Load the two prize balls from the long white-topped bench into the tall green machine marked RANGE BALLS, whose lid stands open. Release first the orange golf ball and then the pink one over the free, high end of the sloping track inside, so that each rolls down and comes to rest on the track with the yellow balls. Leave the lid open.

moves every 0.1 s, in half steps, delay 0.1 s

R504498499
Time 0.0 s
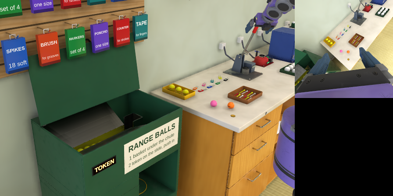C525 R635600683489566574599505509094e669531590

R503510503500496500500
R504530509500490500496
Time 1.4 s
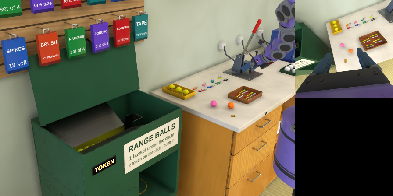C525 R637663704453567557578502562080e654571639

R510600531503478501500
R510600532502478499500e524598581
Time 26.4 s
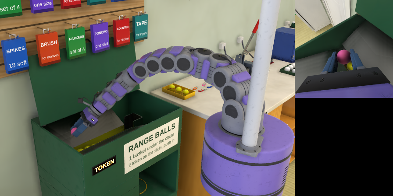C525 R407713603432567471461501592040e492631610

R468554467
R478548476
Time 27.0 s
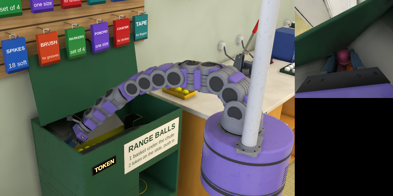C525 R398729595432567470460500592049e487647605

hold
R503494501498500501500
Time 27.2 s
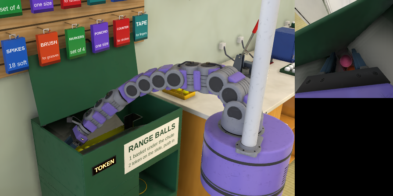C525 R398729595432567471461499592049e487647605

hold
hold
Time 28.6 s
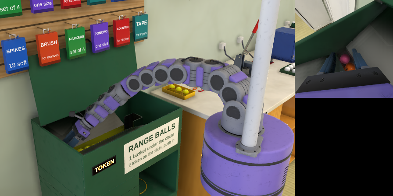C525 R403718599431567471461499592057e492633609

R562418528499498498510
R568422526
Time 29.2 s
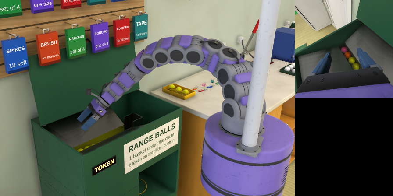C525 R425691609431567472462499592089e506606606

R561438515497500499504
R550450513
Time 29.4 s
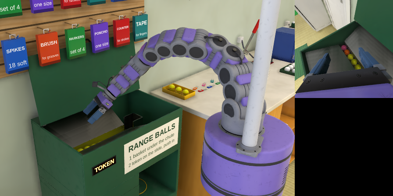C525 R430686611431567473462499593093e509598604

R536464510
R520484503
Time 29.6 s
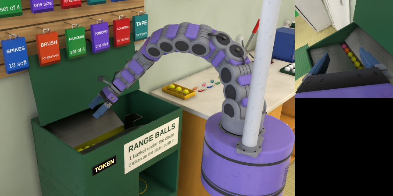C525 R435681612430566472462499593093e511594604

R508494499
hold
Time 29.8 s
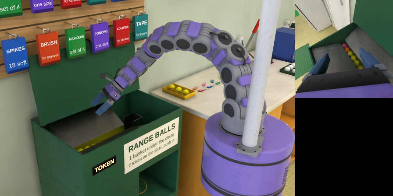C525 R436680612431567472462500593093e511594604

R504498500
hold
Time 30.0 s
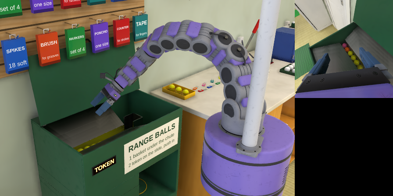C525 R436680612431567472462500592093e511594604

hold
hold
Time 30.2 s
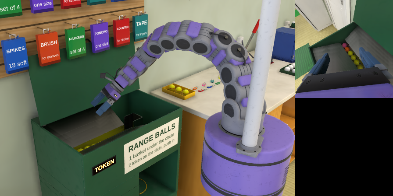C525 R436680612431567472462500592093e511594604

R503500497
hold
hold
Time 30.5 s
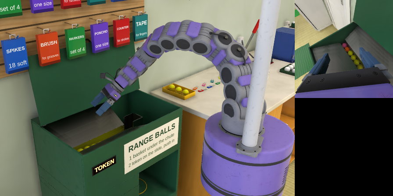C525 R437681612431567472462500592093e511594604

R502496499
hold
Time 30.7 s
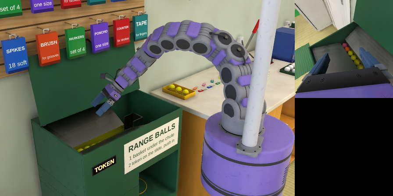C525 R436680612431567472462500592093e511594604

hold
hold
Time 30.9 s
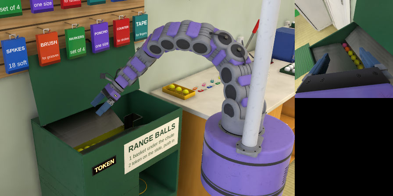C525 R436680612431567472462500592093e511594604

hold
hold
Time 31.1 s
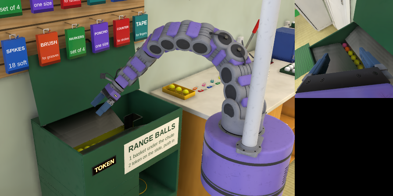C525 R436680612431567472462500592093e511594604

hold
hold
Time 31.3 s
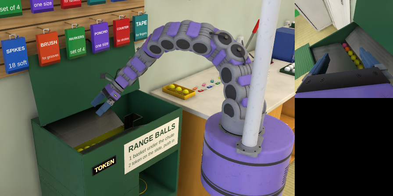C525 R436680612431567472462500592093e511594604

done
